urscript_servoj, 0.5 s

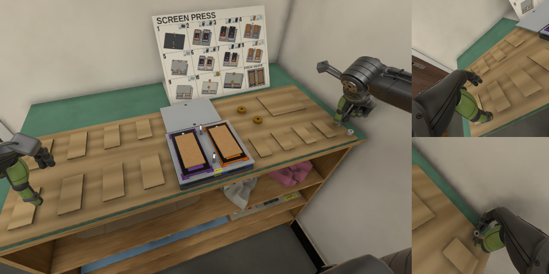R joints 92 84 -97 93 53 -83 88, 428 -603 33, 0 0 -100, 26 -96 0, 21, tips 15 29 125, 24 65 126, 6 65 125, -9 40 66, -21 39 59. L joints 103 65 -94 133 65 -79 71, 420 220 106, 0 0 -100, -100 0 0, 76, tips 15 -1 124, 24 -92 125, 7 -92 125, -10 -40 66, -22 -39 59. Torso joints 296. Base. Head -19 46. Camera 97 -27 466, 66 -22 -72, -32 -95 0
servoj([1.6128, 1.4622, -1.6945, 1.6202, 0.9274, -1.4405, 1.5335]) # right
rq_move(199) # right
set_thumb([0.015, 0.029, 0.125]) # right
set_index([0.024, 0.065, 0.126]) # right
set_middle([0.006, 0.065, 0.125]) # right
set_ring([-0.009, 0.040, 0.066]) # right
set_little([-0.021, 0.039, 0.059]) # right
servoj([1.7966, 1.1420, -1.6336, 2.3289, 1.1289, -1.3780, 1.2364]) # left
rq_move(52) # left
set_thumb([0.015, -0.001, 0.124]) # left
set_index([0.024, -0.092, 0.125]) # left
set_middle([0.007, -0.092, 0.125]) # left
set_ring([-0.010, -0.040, 0.066]) # left
set_little([-0.022, -0.039, 0.059]) # left
set_torso([0.296])
set_base([0.000, 0.000, 0.0000])
set_head([-0.3297, 0.8015])

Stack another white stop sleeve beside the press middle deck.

servoj([1.5881, 1.4552, -1.7053, 1.6185, 0.9138, -1.4190, 1.5581]) # right
rq_move(255) # right
set_thumb([0.015, 0.037, 0.125]) # right
set_index([0.023, 0.056, 0.125]) # right
set_middle([0.006, 0.057, 0.125]) # right
set_ring([-0.010, 0.040, 0.066]) # right
rq_move(53) # left
set_ring([-0.010, -0.040, 0.065]) # left
set_little([-0.021, -0.039, 0.059]) # left
